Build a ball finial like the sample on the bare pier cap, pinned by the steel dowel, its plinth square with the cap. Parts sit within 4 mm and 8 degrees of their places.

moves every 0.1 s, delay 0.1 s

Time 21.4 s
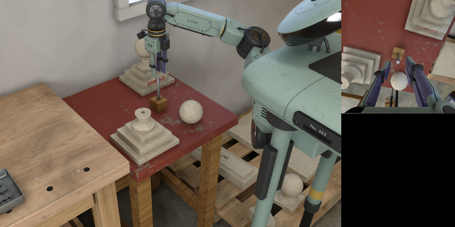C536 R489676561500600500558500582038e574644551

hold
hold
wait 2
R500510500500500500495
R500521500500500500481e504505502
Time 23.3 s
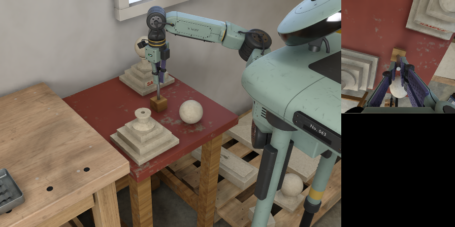C536 R489685560500600500557500582010e576647552

hold
hold
R500490500
R500479500
R500471499
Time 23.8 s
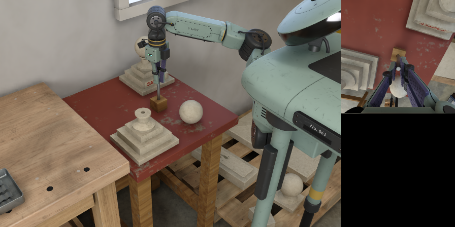C536 R489684561500600500557500582009e576646552

R499470497
R497467489
R495464477500498500500
R492465465501497500500
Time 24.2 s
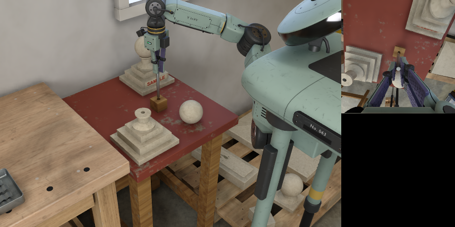C536 R488671559500600500558500582009e573640550

R490470458500497500500
R490474453500497499500
R489478451500497500500
R489481450499497500500
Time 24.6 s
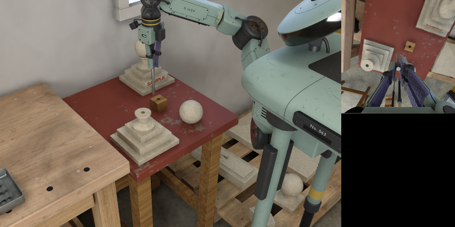C536 R484657541500600501554499584009e567631545

R489484450499497500500
R488487450
R489491453500498500500
R492497464499498500500
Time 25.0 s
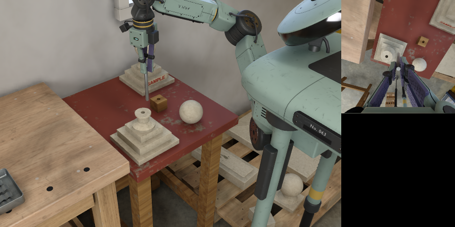C536 R479650519500600501551499586009e560624540

R495503477499498500500
R498504490
hold
hold
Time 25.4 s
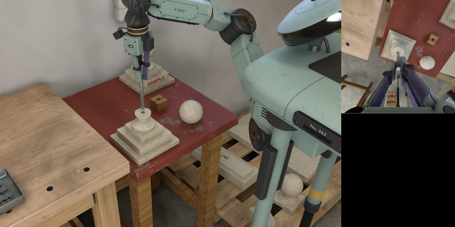C536 R477650508500600500548500588009e555622537

hold
hold
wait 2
R500505500
R500510500
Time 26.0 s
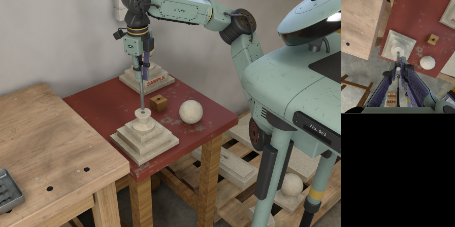C536 R477650508500600500548500588009e555622537

R500512500
R500513500
R500517500
R500520500e501511508
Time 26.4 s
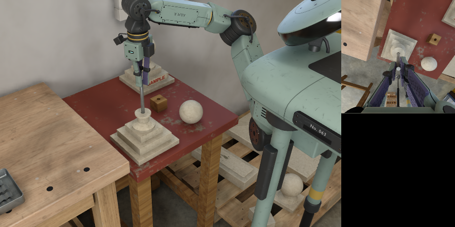C536 R477655508500600500548500588009e556624539

R500522500
R500522500
R500522500
R500522500
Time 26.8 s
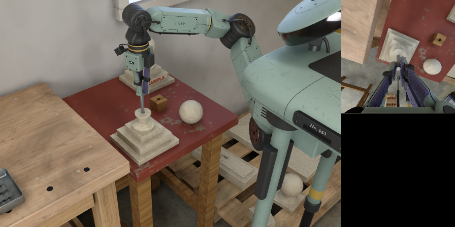C536 R477665508500600500548500588009e556629542

R500519500
R500517500
R500516500
R500515500
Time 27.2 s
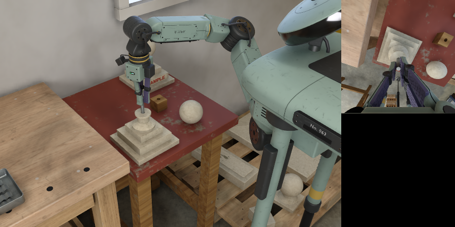C536 R477674508500600500548500588009e557632544

R500514500
R500512500
R500509500
R500506500
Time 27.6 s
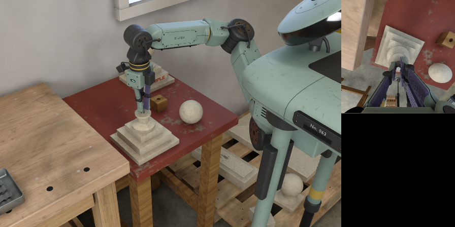C536 R477680508500600500548500588009e557635545

R500503500
hold
hold
R500500500500500500511
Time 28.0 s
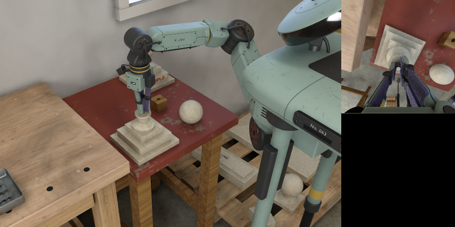C536 R477682508500600500548500588009e557635546

hold
hold
hold
hold
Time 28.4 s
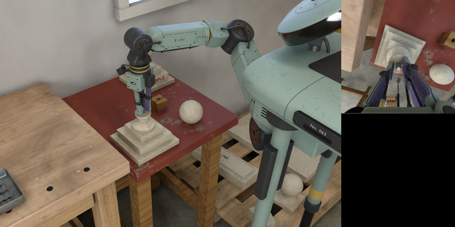C536 R477682508500600500548500588020e557635546

hold
hold
hold
R500488500500500500513
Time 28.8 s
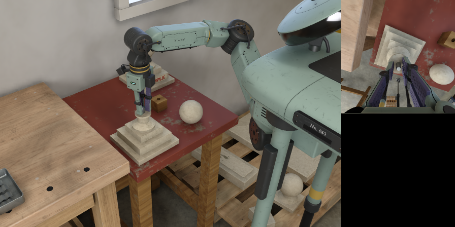C536 R477682508500600500548500588020e557635546

R503477502500501501538
R514475511502503503500
R527481521505506506540
R537494528506508507540e553502506
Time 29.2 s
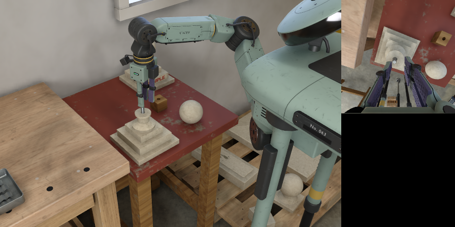C536 R481673511497600502551500586036e561632545

R541507531506508507540e558512508
R540515531506508507540
R539518530506508507540
R540522531506508507540
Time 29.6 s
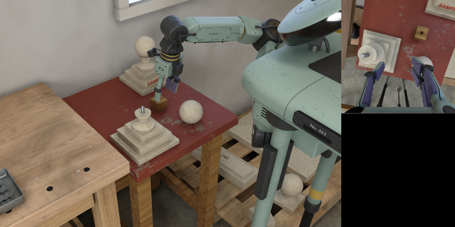C536 R498676524486598513561498579071e586635547

R539524530505507507540
R536525527505507507535
R533525524505507506500
R524522518504506504500
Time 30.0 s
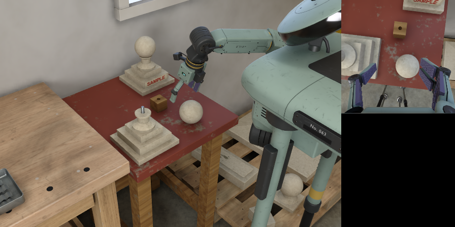C536 R514687537477595523570500572106e611647545

R514517511503504503500
R506509505
R502503501
hold
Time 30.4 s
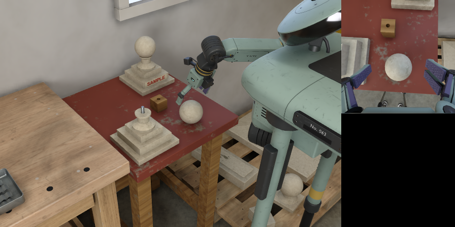C536 R520693541474593527573500568119e622654541

hold
hold
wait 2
R500512501e500509502
R500525501500500500491
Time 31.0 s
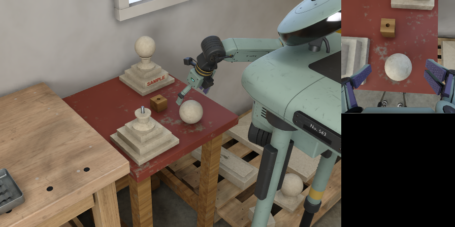C536 R520693541475593527573500568119e622653541

R500534500
R500536500500501500480
R500530499
R500520499
